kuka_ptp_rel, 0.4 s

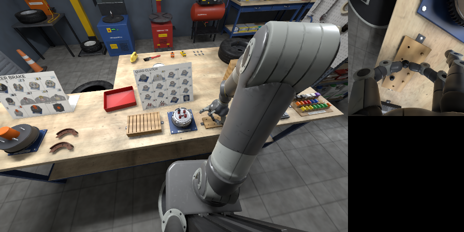R joints 11 16 -10 127 -6 43 -66, 449 -138 66, 0 0 -100, 85 52 0, 13, tips 0 -20 158, 30 101 173, 0 16 160, -30 101 173. Torso joints 747. Camera 12 153 745, 58 -2 -82, -4 -100 0

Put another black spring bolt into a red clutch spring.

PTP_REL {A1 -7.61, A2 -3.71, A3 -1.55, A4 0.15, A5 -2.20, A6 4.27, A7 21.19}
GRIP(0.0)
